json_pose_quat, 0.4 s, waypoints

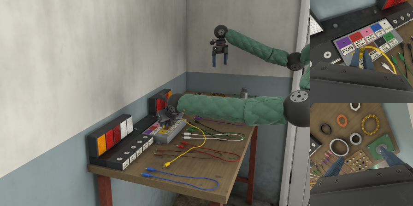R 887 5 255, 0 0 -100, 0 -100 0, 110. L 705 700 78, 67 -23 -71, -33 -95 0, 13. Camera -274 1626 604, 71 -64 -30, -67 -74 -3
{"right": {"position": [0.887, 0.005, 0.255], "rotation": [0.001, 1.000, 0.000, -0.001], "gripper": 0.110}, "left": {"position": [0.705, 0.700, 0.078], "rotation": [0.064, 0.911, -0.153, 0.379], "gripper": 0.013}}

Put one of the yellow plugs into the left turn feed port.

{"right": {"position": [0.887, 0.005, 0.256], "rotation": [0.001, 1.000, 0.000, 0.000]}, "left": {"position": [0.706, 0.702, 0.068], "rotation": [0.068, 0.912, -0.151, 0.376], "gripper": 0.000}}
